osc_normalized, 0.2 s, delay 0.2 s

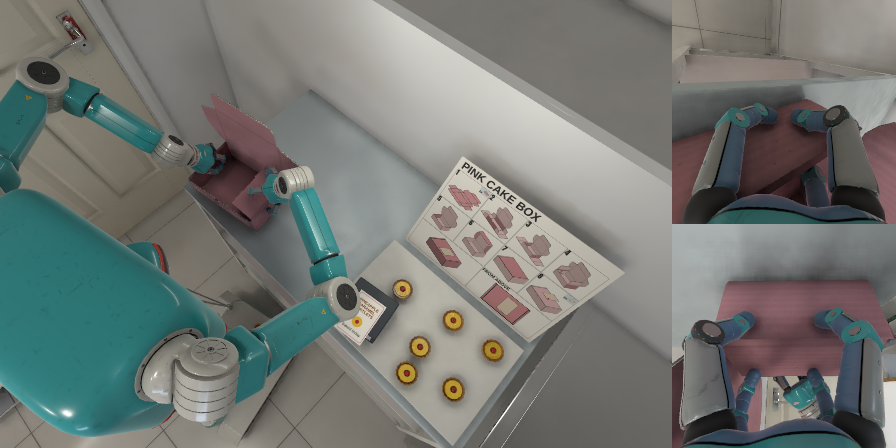R 471 -22 932, 4 56 -82, -66 63 40, 80, tips 0 -46 124, 47 0 123, 0 47 124, -48 0 123. L 496 194 881, 52 -6 -85, 67 64 37, 11, tips 0 18 121, 18 0 122, 0 -6 122, -6 0 121. Base. Camera 115 -464 1886, 36 22 -91, 53 -85 0

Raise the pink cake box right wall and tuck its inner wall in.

[0.000, 0.000, 0.000, -0.005, 0.002, 0.001, -0.29, 0.000, -0.006, -0.006, 0.000, 0.000, 0.000, 0.000, 0.000, 0.000, 0.000, 0.000, 0.000, 0.000, 0.000, 0.000, 0.000, 0.000, 0.000, 1.00, 0.000, 0.000, 0.000, 0.000, 0.000, 0.000, 0.000, 0.000, 0.000, 0.005, -0.006, -0.005, 0.000, 0.000, 0.000]
